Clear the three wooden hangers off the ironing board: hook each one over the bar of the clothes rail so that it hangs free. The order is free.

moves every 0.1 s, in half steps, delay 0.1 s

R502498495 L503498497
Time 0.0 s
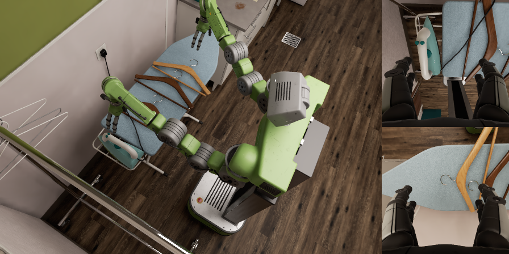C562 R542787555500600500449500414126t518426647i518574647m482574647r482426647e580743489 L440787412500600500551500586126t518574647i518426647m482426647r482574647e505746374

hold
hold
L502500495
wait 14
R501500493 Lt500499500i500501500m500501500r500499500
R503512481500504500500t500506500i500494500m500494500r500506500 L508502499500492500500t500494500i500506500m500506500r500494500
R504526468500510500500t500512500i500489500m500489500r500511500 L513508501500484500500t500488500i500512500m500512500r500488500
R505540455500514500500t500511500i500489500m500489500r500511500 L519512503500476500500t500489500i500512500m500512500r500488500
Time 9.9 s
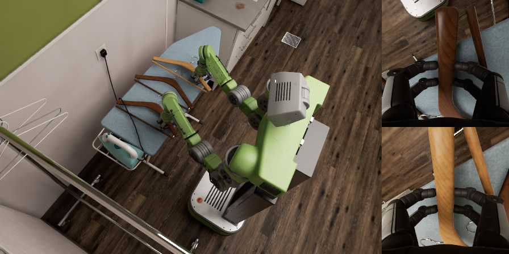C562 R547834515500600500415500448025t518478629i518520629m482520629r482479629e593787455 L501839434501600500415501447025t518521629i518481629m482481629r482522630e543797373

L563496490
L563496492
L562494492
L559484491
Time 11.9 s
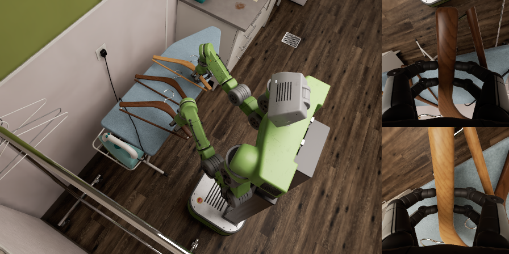C562 R546831514500600500415500448025t518478629i518520629m482520629r482479630e593785455 L514817424490597521426506433025t518521629i518481629m482481629r482522630e556796356

L447444465525476514500
R500496494 L447444465525478514500
R489496479503502501500 L446444463527478513500
R478496461501506502500 L446446463527476513500
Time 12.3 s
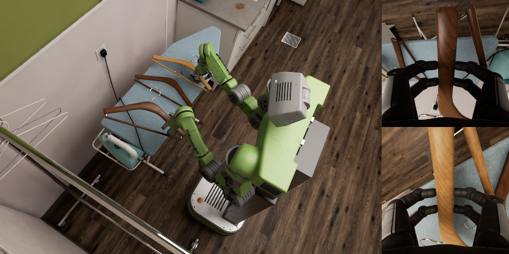C562 R546831514500600500415500448025t518479629i518520629m482520629r482479629e593785455 L501805417476590536438514423025t518521629i518481629m482481629r482522630e555800352

R467496444501508502500 L446446463524476512500
R458496433501508502500 L444444464525476514500
R451496423501510502500 L447444465525476514500
R446496416501512502500 L448446467525478514500
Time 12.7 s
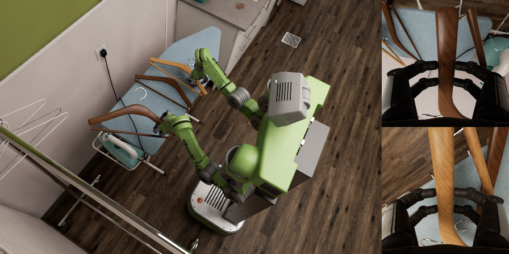C562 R539831503500600500412500452025t518479629i518520629m482520629r482479630e592787449 L488793410461579547451525417025t518521629i518481629m482481629r482522630e551803350

R445496412500514500500 L447444465525478514500
R444496410498514501500 L447444465527476513500
R444496410499512503500 L448446467527476513500
R445496412501512502500 L448446467525476514500
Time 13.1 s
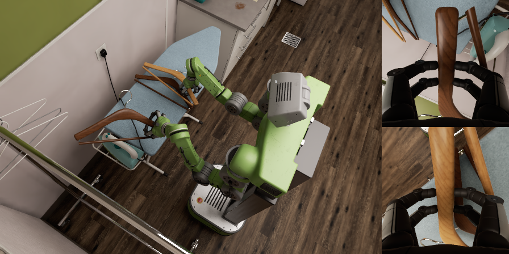C562 R527831484500600501408500462025t518479629i518520629m482520629r482479630e588789442 L476780403446565553463539416025t518521629i518481629m482481629r482522630e544805350

R445496412501512502500 L448444467525476514500
R445496412499512503500 L448446467525476514500
R445496412499512503500e466496475 L448446467525478514500
R445496412499514503500 L449444469525478514500
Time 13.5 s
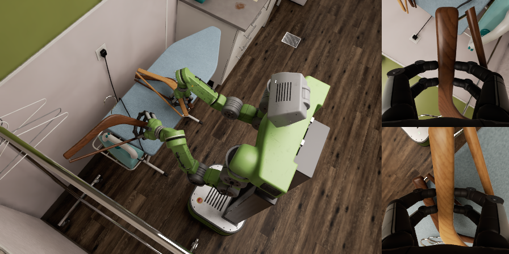C562 R514830465500600501404500470025t518479629i518520629m482520629r482479630e582791436 L463768396431549553474552419025t518521629i518481629m482481629r482522630e538806349

R445496412501514502500 L449444469525476514500
R446494414501512502500m500475486r500528482 L449444469525476514500
R446494414499512503500 L449444469527476513500
R446496414499512503500 L449446469527476513500
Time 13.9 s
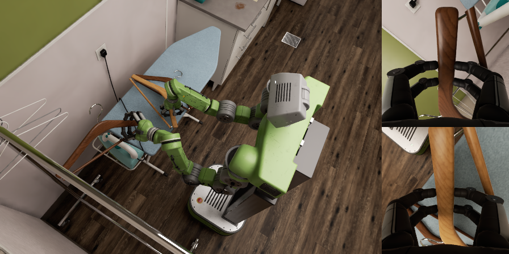C562 R501830446500600501402501480025t518479629i518520629m482520629r482479629e573790430 L450756389419533548482565426025t518521629i518481629m482481629r482522630e531806349

R446496416501512502500 L449446469525476514500
R451500421501512502500 L449444471523476514500
R462516438500510504500 L450444473523476514500
R474534457500506504500 L453446474525478514500
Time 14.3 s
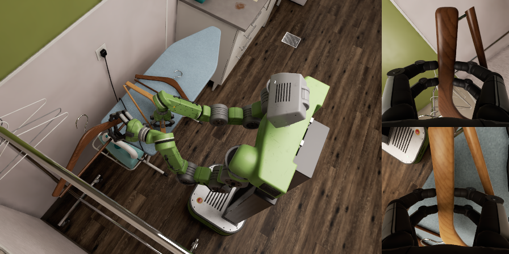C562 R489830427501600501401501490025t518479629i518520629m482520629r482479629e563789423 L438744382409516538489578438025t518521629i518481629m482481629r482522630e525804349

R487544479 L458452476522480511500i500524487r500472481
R498544496 L464458480517482510500
R503538503 L470466484515484509500
R505530502 L480472489511488506500
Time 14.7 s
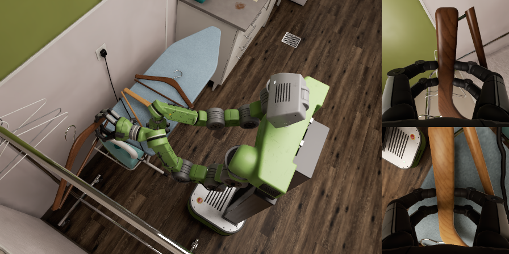C562 R484839420500600501400500493025t518479629i518520629m482521629r482479629e560793420 L427733376403504525491587451024t518521629i518481629m482481629r482522630e519800351

R503516503 L491484493506494504500
L501492497
hold
R504498500
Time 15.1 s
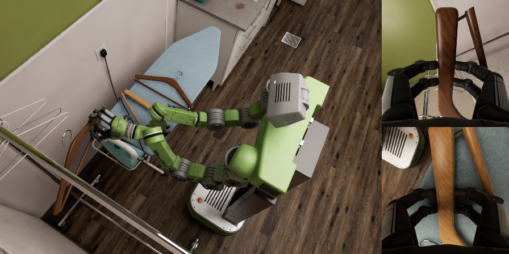C562 R484843421500600501400500492025t518479629i518520629m482521629r482479629e561796420 L423730374402500520491589456024t518521629i518481629m482481629r482522629e517799352

hold
hold
R503498503 L506498504
R506498504 L507498506
L506496504498500501500
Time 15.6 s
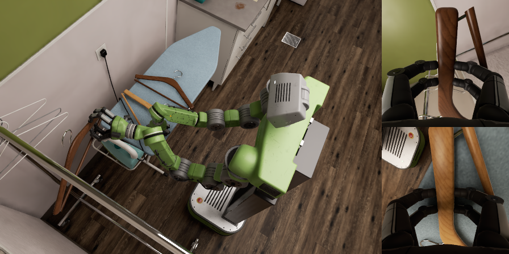C562 R485843421500600501400500492025t518479629i518520629m482521629r482479629e561796420 L423730374402499520491589456024t518521629i518481629m482481629r482522629e517799352

hold
R503498501
hold
Rt500511494i500482492m500481491r500521488 L504492498
Rt500503498i500494498m500494498r500507497 L500472494497500499500
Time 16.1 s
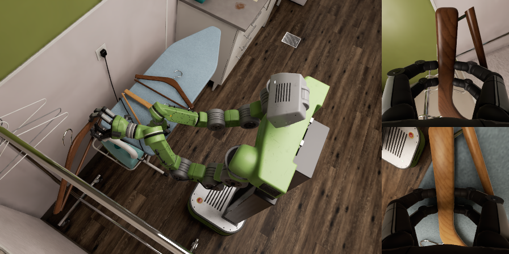C562 R485844421500600501400500492025t518479629i518520629m482521629r482479629e561796420 L423730375402499520490589455024t518521629i518481629m482481629r482522629e517799352

R504496500t500499500i500499500m500499500r500500501 L494448485497502499500
Rt500499500i500501500m500500499r500499500 L492430480498504501500
R503490501t500499500i500501499m500500499r500499500 L492420475496504502500
R503472501t500498500i500501499m500501499r500499500 L491418473496504502500
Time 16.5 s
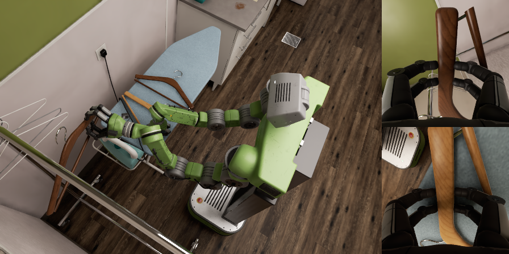C562 R485843421499600501400500492029t518477629i518522630m482523630r482477630e562796420 L422720372402500521490589455024t518521629i518481629m482481629r482522629e511791351

R506452504t500494500i500506500m500506500r500495500 L489426472
R511440517499498498500t500494501i500507501m500507501r500494500 L487444468498502501500
R521440535499494498500i500506501 L486466465
R535460559500488500500 L485488467
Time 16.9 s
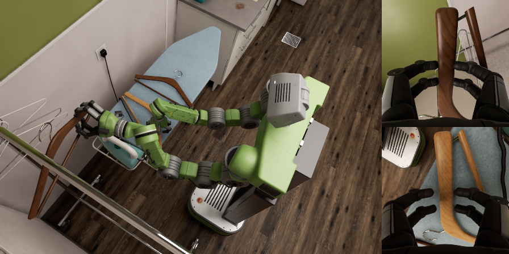C562 R486834423499600501400499492038t518472630i518526630m482527630r482473630e561792421 L418705365403500523489588454024t518521629i518481629m482481629r482522629e502778347

R546484581500482500500i500502500r500498500 L487502473
R552496591499482498500m500501500 L491510478
R554498595499482498500 L492514481
R553500593499480498500 L493518483
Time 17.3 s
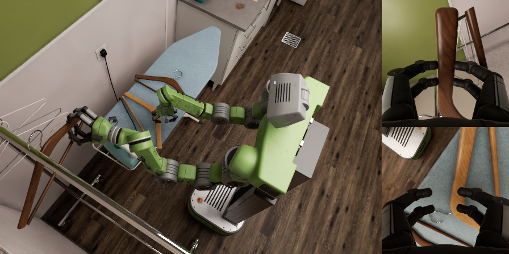C562 R494829439499600500402499480043t518470630i518529630m482529630r482470630e568791428 L414705359403500524489588454024t518521629i518481629m482481629r482522629e501777342

R550500592499480498500 L495520483
R550498592502480499500 L497524486
R552498591502482499500e530482531 L499524492
R551500589502482499500 L500524496
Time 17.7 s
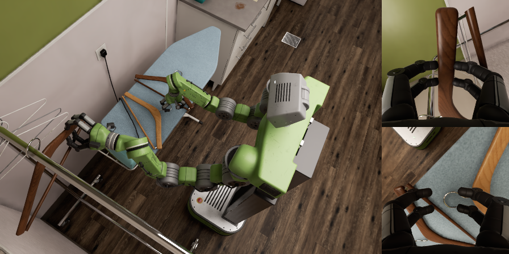C562 R505829459499600499406499466044t518470630i518530630m482530630r482470630e575790436 L412710355403500524489588454024t518521629i518481629m482481629r482522629e502781339

R549500588500482500500 L504518498
R545500579499484498500 L503510501
R538498567502486499500 Le475508502
R531498554502488499500e510490520
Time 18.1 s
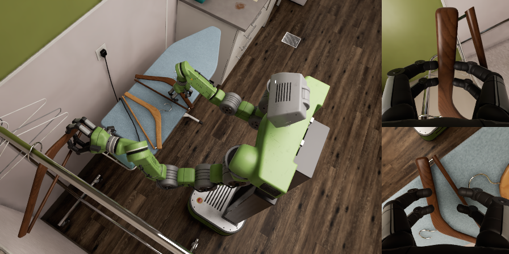C562 R515829478500600499412499453044t518470630i518530630m482530630r482470630e581787442 L412714354403500523489588454024t518521629i518481629m482480629r482521629e502786338

R523498540500492500500 L503500501
R513496523500496500500 Le494500500
hold
hold
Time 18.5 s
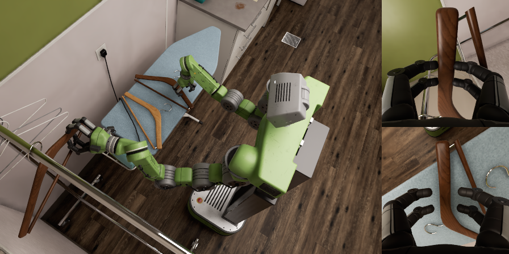C562 R520829487500600499415499447044t518470630i518530630m482530630r482470630e583786446 L412715354403500524489588454024t518521629i518481630m482480630r482521629e499787338

hold
hold
hold
R500498500
hold
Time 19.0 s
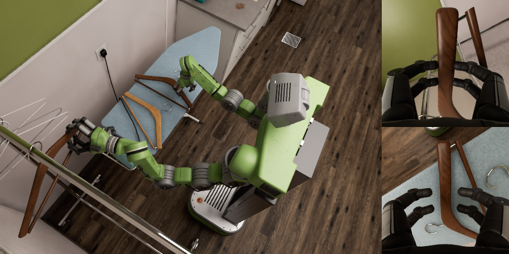C562 R520829487500600499415500447044t518470630i518530630m482530630r482470630e583786446 L412715354403500524489588454024t518521629i518481630m482480630r482521629e499787338

R502500499
hold
hold
Lt500486493i500523487m500524485r500474482
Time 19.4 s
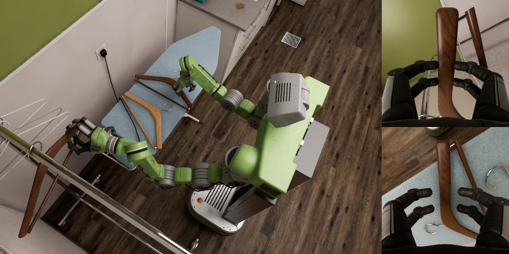C562 R520829487500600499415500447044t518470630i518530630m482530630r482470630e582786446 L412715354403500524489588454024t518521629i518481630m482480630r482521629e499787338

L504498500502500499500t500493497i500512495m500513494r500486493
L506498500t500501500i500501500m500501500r500499500
L506498500i500499500m500499500r500501500
R502498499 L509498501t500502500i500499500m500499500r500501500
L527498498t500502500i500498500m500498500r500502500
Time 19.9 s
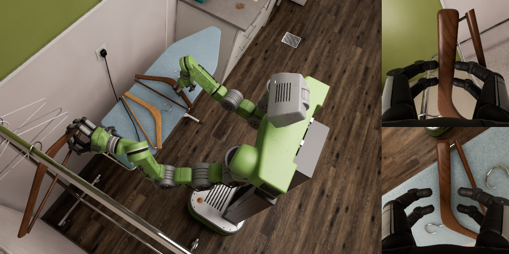C562 R520829487500600499415500447044t518470630i518530630m482530630r482470630e582786446 L412715354403500524489588454027t518522630i518480630m482479630r482522630e499787338

L547502494497502499500t500503500i500497500m500497500r500503500
L555514502488508496500t500507500i500491500m500492500r500507500
L554524515481514495500
L541534527475518493500m500494500
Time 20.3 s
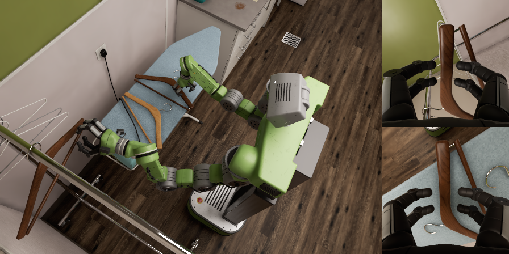C562 R520829487500600499415500447044t518470630i518530630m482530630r482470630e582786446 L422717355404503528489586450037t518528630i518474630m482474630r482527630e501789337

L526538537473520492500t500501501r500502501
L518542540470522490500
L518544540470524490500
L522546539470524490500
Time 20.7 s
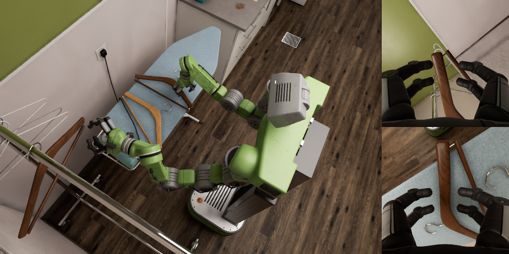C562 R520829487500600499415500447044t518470630i518530630m482530630r482470630e582786446 L427727363410516540485574435044t518530631i518470630m482470630r482530631e503791337

L524546538471522492500
L525548540471522492500
L525552540470524490500
L525552540473524492500
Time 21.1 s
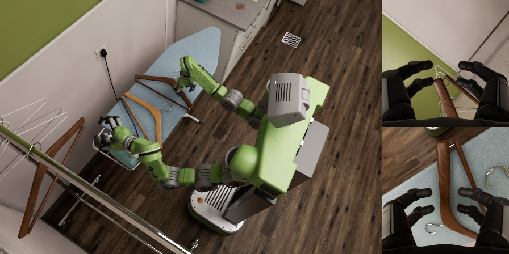C562 R520829487500600499415500447044t518470630i518530630m482530630r482470630e582786446 L432738372419531549476559423044t518530631i518470630m482470630r482530631e504792339

L527554539473524492500
L528556536471524492500
L528556538471524492500
L530554536473524492500
